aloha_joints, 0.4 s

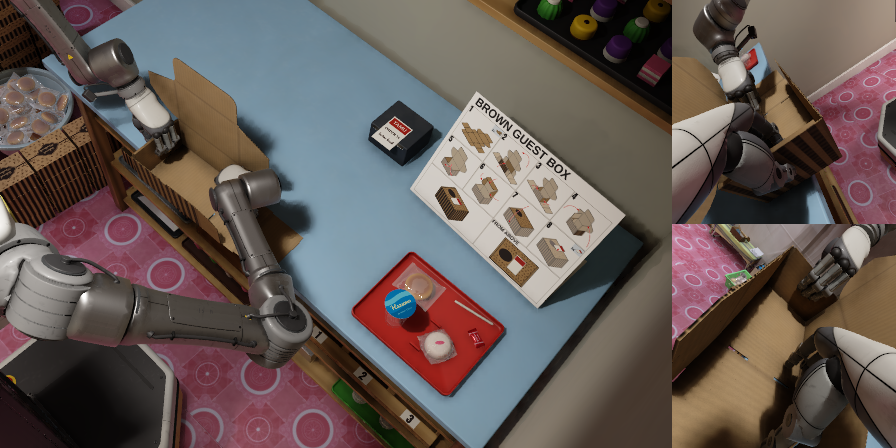R joints 42 45 -64 108 64 -46 -28, 574 -82 815, 18 2 -98, 4 100 3, 66, tips 9 -7 133, 16 104 136, 6 47 80, -11 43 71. L joints 89 55 -133 109 15 8 52, 523 141 861, 0 0 -100, -7 100 0, 1, tips 18 -46 133, 24 -64 133, 7 -63 136, -11 -64 130. Torso joints 771. Base. Camera 14 -765 2213, 42 29 -86, 67 -73 8
[1.551, 0.953, -2.324, 1.899, 0.269, 0.143, 0.915, 0.01, 0.018, -0.046, 0.133, 0.024, -0.064, 0.133, 0.007, -0.063, 0.136, -0.011, -0.064, 0.130, 0.735, 0.783, -1.109, 1.879, 1.122, -0.802, -0.486, 0.63, 0.009, -0.007, 0.133, 0.016, 0.104, 0.136, 0.006, 0.047, 0.080, -0.011, 0.043, 0.071, 0.771, 0.000, 0.000, 0.000]

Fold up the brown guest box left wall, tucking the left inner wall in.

[1.550, 0.949, -2.322, 1.900, 0.271, 0.136, 0.919, 0.00, 0.010, -0.067, 0.124, 0.024, -0.063, 0.132, 0.006, -0.049, 0.130, -0.011, -0.063, 0.130, 0.743, 0.787, -1.108, 1.889, 1.122, -0.819, -0.471, 0.62, 0.009, -0.005, 0.134, 0.018, 0.105, 0.136, 0.007, 0.047, 0.081, -0.011, 0.043, 0.071, 0.771, 0.000, 0.000, 0.000]
